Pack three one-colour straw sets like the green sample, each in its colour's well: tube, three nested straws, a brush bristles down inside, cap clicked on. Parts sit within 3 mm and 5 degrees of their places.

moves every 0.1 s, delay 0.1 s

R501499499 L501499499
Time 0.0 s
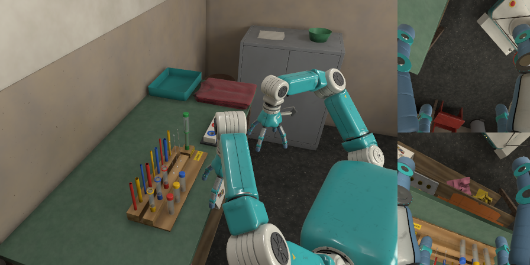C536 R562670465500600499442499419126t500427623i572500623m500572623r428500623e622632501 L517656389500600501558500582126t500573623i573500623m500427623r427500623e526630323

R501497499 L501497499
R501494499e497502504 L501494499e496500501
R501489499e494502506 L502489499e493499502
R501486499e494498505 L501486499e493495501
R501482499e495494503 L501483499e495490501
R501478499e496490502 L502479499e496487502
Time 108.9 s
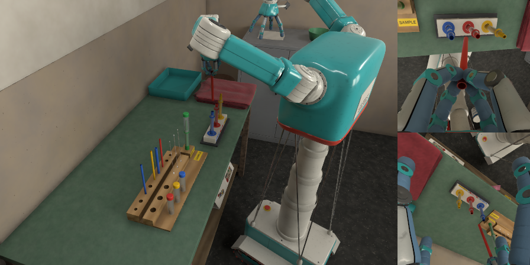C536 R575607582500600500452500412126t500427623i572500623m500572623r428500623e630572624 L513636540506598518456487589004t500507623i509500623m500489624r492500622e506573457

L510521519502500500500i477497484m501527481r521497485
L505515508i477497484m501527481r521497485
Li477497484m501527481r521497485
Li477497484m501527481r521497485
Li477497484m501527481r521497485
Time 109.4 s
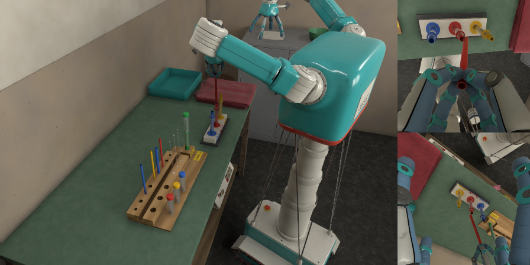C536 R574607582500600500452500412126t500427623i572500623m500572623r428500623e630572624 L516643548507598520456485588004t500507623i509500623m500489624r492500622e506576467

L501499499i477497484m501527481r521497485
L501502496i477496484m501527481r521496485
L502506493i477496484m501527481r521496485
L502506494i477496484m501527481r521496485
L501505497i477496484m501527481r521496485
L501505499t500486491i477496484m501527481r521496485
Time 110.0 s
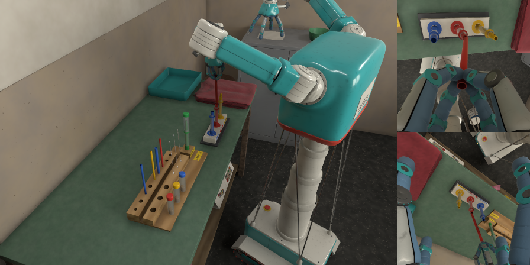C536 R575607582500600500452500412126t500427623i572500623m500572623r428500623e630572624 L516645546507598520456485588004t500507623i509500623m500489624r492500622e505576466

L501505500i477496484m501527481r521496485
L501503499i477496484m501527480r521496485
Li477496484m501527480r521496485
Li477496484m501527480r521496485
Li477496484m501527480r521496485
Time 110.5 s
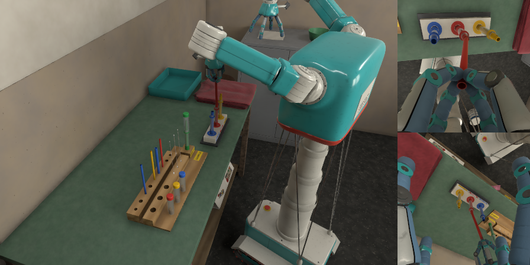C536 R575607582500600500452500412126t500427623i572500623m500572623r428500623e630572624 L516648546507598520456485588004t500507623i509500623m500489624r492500622e505577466

L501498501499500500500i477496484m501527480r521496485
L503498508494500502500i477496484m501527480r521496485e506494521
L506497516489500504500i477496484m501527480r521496485
L508498520487500505500i477496484m501527480r521496485
L508501518487500505500i477496484m501527480r521496485
L506506512491500503500i477496484m501527480r521496485
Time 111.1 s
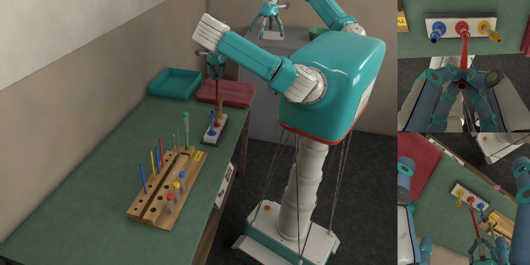C536 R575607583500600500452500412126t500427623i572500623m500572623r428500623e630571624 L518647552503600506456495590004t500507623i509500623m500489624r492500622e508575479

L504512507494500502500i477496484m501527480r521496485
L502523503i477496484m501527480r521496485
L501532501i477496484m501528480r521496485
L500538499i477496484m501528480r521496485
L501540499i477496484m501528480r521496485
